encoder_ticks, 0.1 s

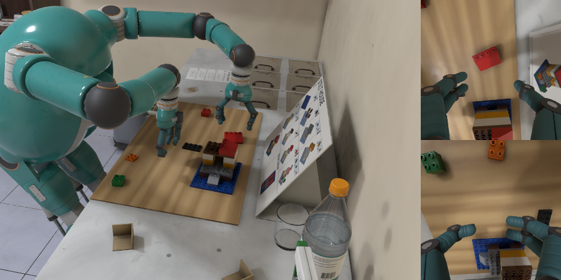R joints 110 56 -82 123 89 -81 2, 400 -88 80, 0 -1 -100, 2 100 -1, 46, tips 0 -32 130, 12 31 131, -12 31 130. L joints 107 49 -73 84 -90 90 48, 568 114 96, -2 1 -100, 98 -18 -2, 81, tips 0 50 146, 12 -49 146, -12 -48 147. Torso joints 384. Base. Camera 738 -1040 739, -18 83 -52, 97 24 4
3301,2691,1113,3450,3056,1127,2076,46,0,-32,130,12,31,131,-12,31,130,3261,2604,1223,2999,1023,3073,2589,81,0,50,146,12,-49,146,-12,-48,147,384,0,0,2048

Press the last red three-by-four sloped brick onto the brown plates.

3301,2690,1113,3450,3056,1127,2077,46,0,-32,130,12,31,131,-12,31,130,3236,2638,1223,3034,1009,3053,2762,82,0,50,146,12,-49,146,-12,-49,147,384,0,0,2048
